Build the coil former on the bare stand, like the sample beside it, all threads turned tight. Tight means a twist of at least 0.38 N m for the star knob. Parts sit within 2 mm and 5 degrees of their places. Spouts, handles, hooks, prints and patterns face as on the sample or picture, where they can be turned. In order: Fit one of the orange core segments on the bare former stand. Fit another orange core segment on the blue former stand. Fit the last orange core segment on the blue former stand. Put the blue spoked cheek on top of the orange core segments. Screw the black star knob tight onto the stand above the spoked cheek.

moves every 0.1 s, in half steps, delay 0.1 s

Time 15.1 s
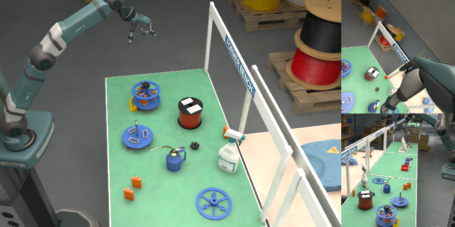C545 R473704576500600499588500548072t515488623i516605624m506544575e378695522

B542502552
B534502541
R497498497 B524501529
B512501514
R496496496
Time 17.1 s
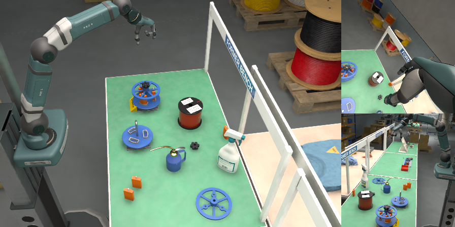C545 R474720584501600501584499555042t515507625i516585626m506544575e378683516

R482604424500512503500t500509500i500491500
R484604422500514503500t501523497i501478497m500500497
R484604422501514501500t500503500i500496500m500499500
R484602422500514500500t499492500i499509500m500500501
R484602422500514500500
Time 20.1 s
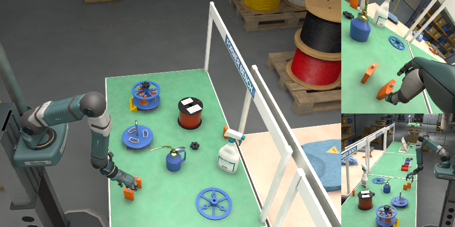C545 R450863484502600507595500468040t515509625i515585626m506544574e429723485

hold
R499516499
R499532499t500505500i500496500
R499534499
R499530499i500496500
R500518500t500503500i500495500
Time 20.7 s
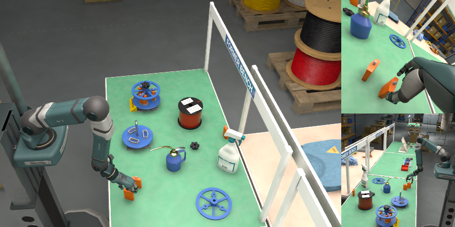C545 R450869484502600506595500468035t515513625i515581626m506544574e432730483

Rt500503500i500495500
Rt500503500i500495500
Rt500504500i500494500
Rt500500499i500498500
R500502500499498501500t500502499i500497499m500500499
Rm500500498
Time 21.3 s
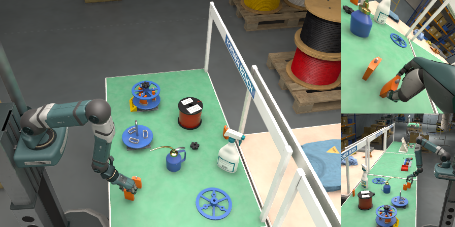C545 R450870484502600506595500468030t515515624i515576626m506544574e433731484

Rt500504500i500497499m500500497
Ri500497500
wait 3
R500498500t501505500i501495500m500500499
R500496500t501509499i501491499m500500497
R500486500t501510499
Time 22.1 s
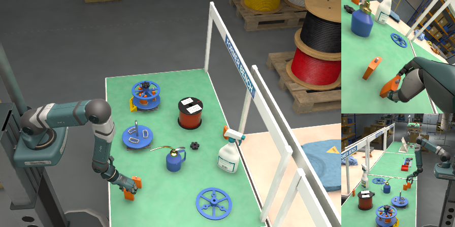C545 R450870484502600506595500469029t515516624i515575626m506544571e433731484

R499468501i501490498m500500497
R500438506500498500500t500510499m500500497
R503410514500496500500m500500497
R506390528500492500500
R509384545500486500500m500501497
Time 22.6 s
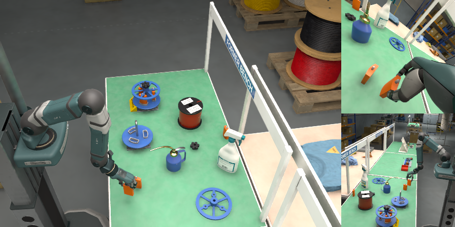C545 R450857486502600506596500470028t515516624i515574625m506544566e425717486

R512392565500480500500
R516406583500476500500
R521424602501472501500
R522440614501468501500
R521452624500466500500
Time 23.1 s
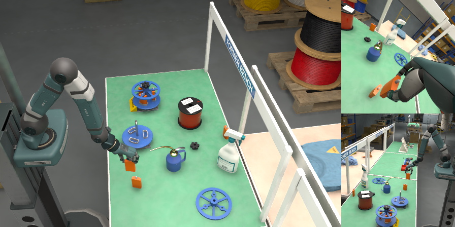C545 R454830504501600506599500490028t515516624i515574625m506545563e402692501

R518460630500466500500
R511462631503466500500
R504462633503468500500
R495464633501468501500
R490462633500468500500
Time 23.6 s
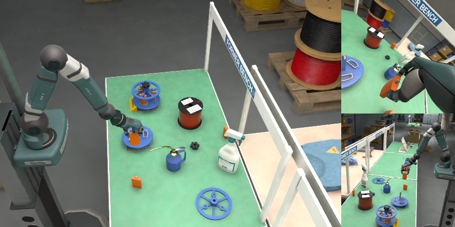C545 R457817540498600506597500524028t515516624i515574625m506545563e390687514

R483462632501470499500
R474466632503470500500
R470480633503470500500
R468504629503472500500
R470546613501476501500
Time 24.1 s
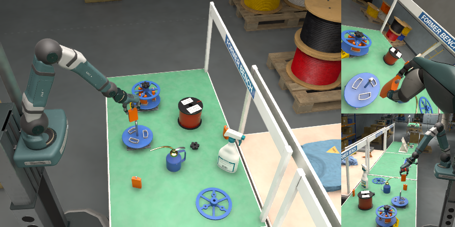C545 R453809571497600505588500548028t515516624i515574625m506545563e386687521

R475584594501482501500
R482612569503486500500
R486624545501492499500
R490622527501494499500
R493614516
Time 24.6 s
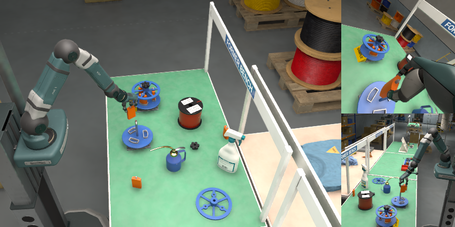C545 R447831592496600505579500562028t515516624i515574625m506545563e398701541

R496592507
R497568503
R499540501
R500522500
R500510500500500500500
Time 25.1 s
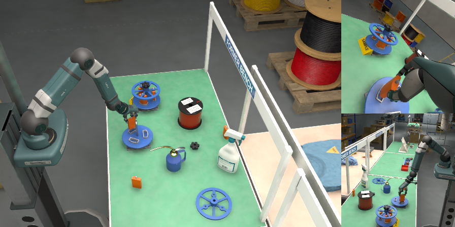C545 R446853595496600505578500563028t515516624i515574625m506545563e408718551

hold
hold
R501508496500502500500
R501514493
R501518496
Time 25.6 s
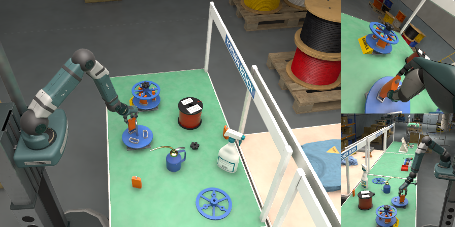C545 R446855594496600505578500562028t515516624i515574625m506545563e409720552

R501520499
R501520499
R500518497t501507499i500493499
Rt500503500i500498500
Rt500499500i500501500
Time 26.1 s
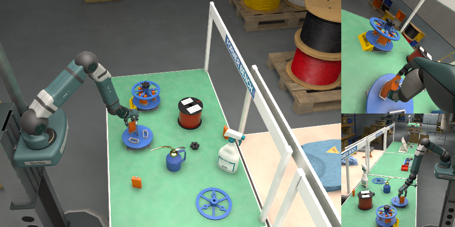C545 R447860594496600505578500562029t515516624i515574625m506545563e411723553

R500504500t500497500i500503500
Rt500495500i500505500
Rt500495500i500507500m500499505
Rt500498500i500504500m500498507
Rm500498508
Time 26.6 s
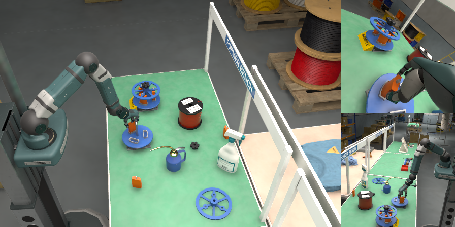C545 R447860594496600505578500562036t515511624i515580625m506544564e411724553

Rm500500506
Rm500501504
hold
Rt500501500
Rm500500501
R500498500t500498500i500503500
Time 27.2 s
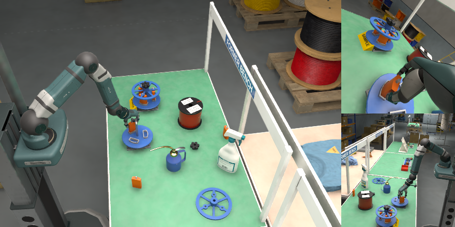C545 R447860594496600505578500562036t515511624i515582625m506544574e411723553

R500486500
R499470499
R499442496
R497416489500502500500
R497398475501506501500
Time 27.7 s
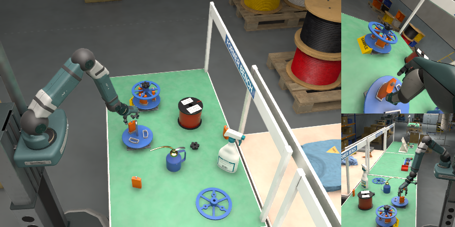C545 R447851593496600505578500562039t515510624i515585625m506544574e408717551

R495396456501510501500
R491420427501514501500
R487452400501520501500
R486494386500524503500
R489526383500526503500
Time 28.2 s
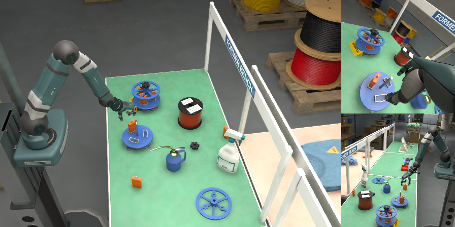C545 R443831571496600508587500549039t515510624i515585625m506544574e398696532

R496540381501530501500
R503544383501532501500
R510544381501534501500
R519546381501536501500
R529546382500536500500
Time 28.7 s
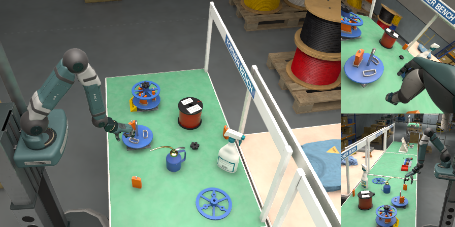C545 R444842541497599512598500520039t515510624i515585625m506544574e412703522

R534544382500538500500
R540544385501538499500
R543544388501536499500
R540544396500530500500
R533544412500524500500
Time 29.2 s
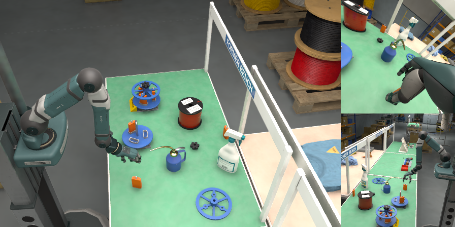C545 R455854512501599514599500487039t515510624i515585625m506544574e425714505

R524540436499518499500
R515536459499512499500
R508526477
R503516489
hold
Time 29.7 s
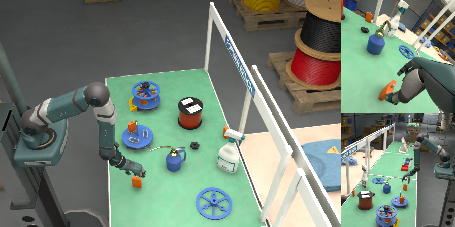C545 R459862503503599513597500478039t515510624i515585625m506544574e430722499

R500502497
hold
hold
R500506500503504500500
R499512499507508499500
R500522497508512497500
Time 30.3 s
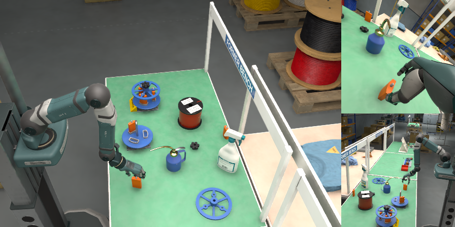C545 R458863502503599514597500476039t515509624i515585625m506544574e431724498

R500530497508512497500t500505500i500495500
R499528499
R500520500i500495500
R500510500t500504500i500495500
Ri500495500
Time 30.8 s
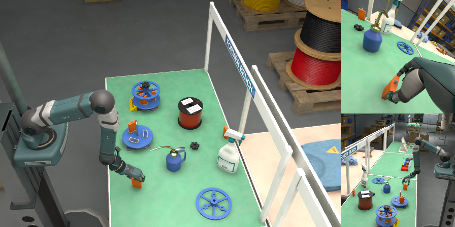C545 R459870502506598519595500469033t515514624i515580625m506544574e435731497

Rt500503500i500495500
R500500500t500499500i500499500
R500500500496494501500t501502500i501498500m500500499
R501502501489484503500m500500498
R501502504482472504500t500504500i500497500m500500497
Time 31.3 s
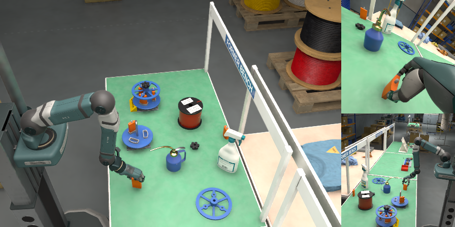C545 R459870502505599516596500473030t515515625i515576626m506544574e435731497

R503502506473462504500
R503502506472458503500m500500498
R501502507470456502500
R499502507469454497500i501496499
R497504509469454495500
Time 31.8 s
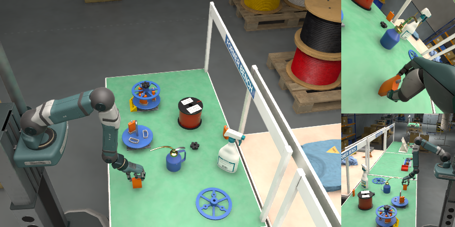C545 R459871502501600491599500510029t515516625i515576626m506544571e434730500

R496504507469454492500
R496504507467456490500
R494506506467458485500
R496506504467460482500
R493506504467462479500
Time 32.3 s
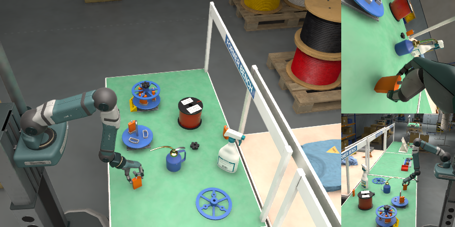C545 R459871503524590463585500553029t515516625i515575625m506544570e436735505

R493506504467464476500
R494506503472472478500
R496506501480480480500
R496504501487488487500
R499504501493494493500
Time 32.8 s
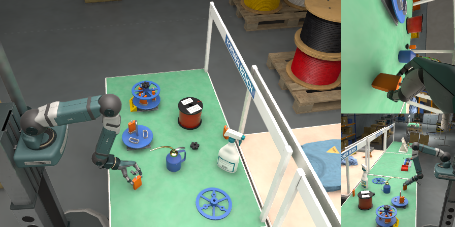C545 R458872503549573452569500572029t514516625i515575625m506544570e439746507

hold
R500502500499500499500
hold
R500500500
R500500500500500500500
hold
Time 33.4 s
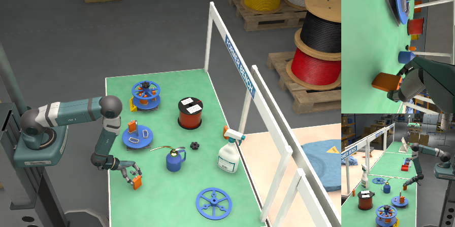C545 R458872503551572452568500573029t514516625i515575625m506544570e440747507

Rt502505499i500496500
Rt502509498i500492499m500500498
R500496500t502509499m500500497
R499486504503502503500i501491499m500500497
R494476511507504507500m500500497
R486464523517510517500t500509499m500500497
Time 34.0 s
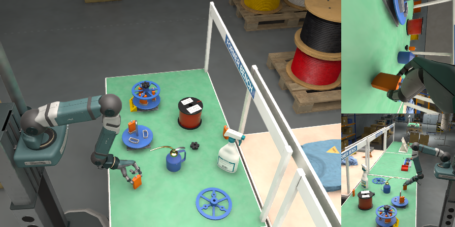C545 R458870504549573453569500572028t516517624i515575625m506544567e439745508

R479456536529518528500m500500497
R475458543537528536500
R473464547539536544500m500501498
R476470544536542546500
R481472540531546545500
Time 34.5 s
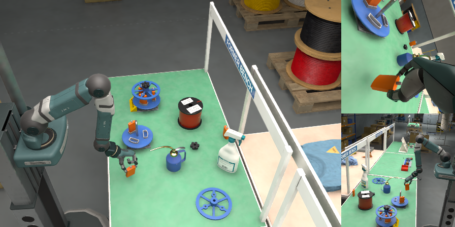C545 R450861515513595471584505554028t515517624i515575625m506544564e430722512

R482476538526550545500
R480480537522552547500
R482482535517554545500
R483482534510556544500
R482484533506558542500
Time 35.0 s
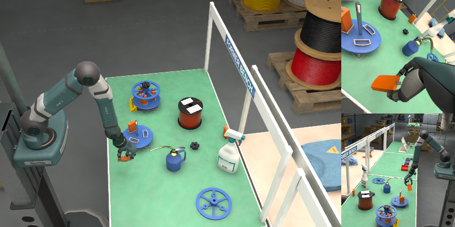C545 R443854527460592501591540508028t515517624i515575625m506545563e419709516

R480486531500560542500
R478486531495560542500
R478484531489558540500
R478484534482558538500
R475484534475558537500
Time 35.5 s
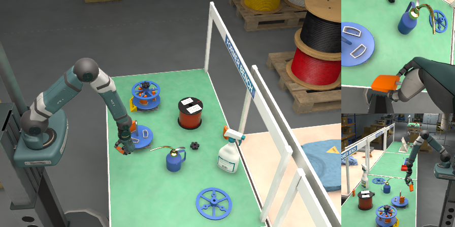C545 R436850536437574523565566464028t515517624i515575625m506545563e418709520

R473482536469556534500
R472480537463552531500
R471478541456548530500
R469478543449544526500
R466474548445538522500
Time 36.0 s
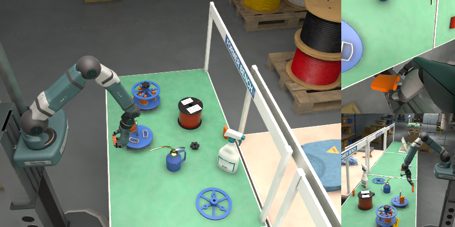C545 R428844547432565533516557419028t515517624i515575625m506545563e418713531

R465472553439532516500
R464470554442522510500
R465470553448514505500
R469476545459506502500
R476482536473500502500
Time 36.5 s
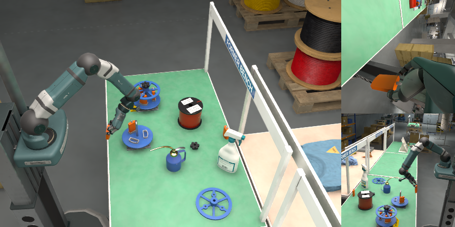C545 R418836563431572510492505400028t515517624i515575625m506545563e413723551

R486488523487498502500
R493494510497498500500
R497496503500498500500
R500498500
hold
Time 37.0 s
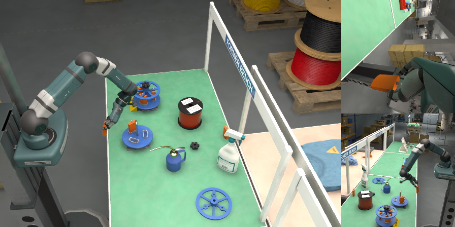C545 R415834566431573504494499400028t515517624i515575625m506545563e410724554

hold
hold
Rt499509499 B501500500
B507500500
B518500500
B531500500
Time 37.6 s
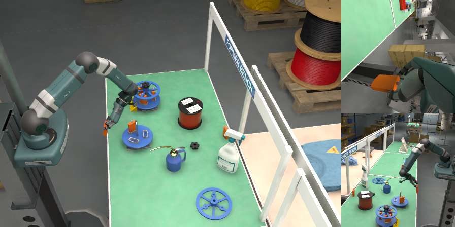C545 R417834566431573504494499400028t514517624i515575625m506545563e411724554

B543500500
B552500500
R503500500 B558500500
B561500500
B561500500
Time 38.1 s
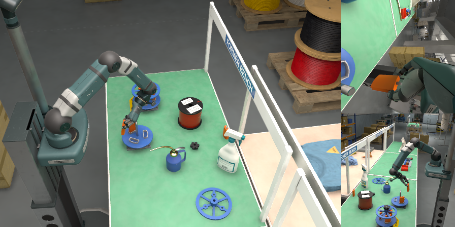C545 R444834568431573504494499400028t514517624i515575625m506545563e436724556

B559500500
B554500500
B546500500
B536500500
B524500500
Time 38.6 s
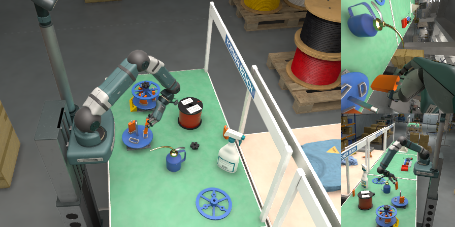C545 R474834570431572504494499400028t514517624i515575625m506545563e466724558

B510500500
hold
hold
hold
hold
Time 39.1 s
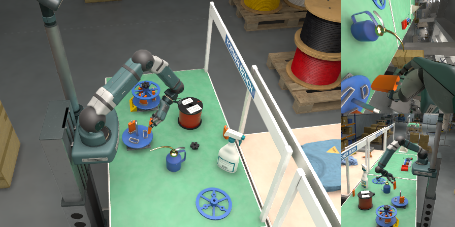C545 R477834570431573504494499400028t514517624i515575625m506545563e472724558

hold
Rt502509499
hold
hold
R494500509500496500500
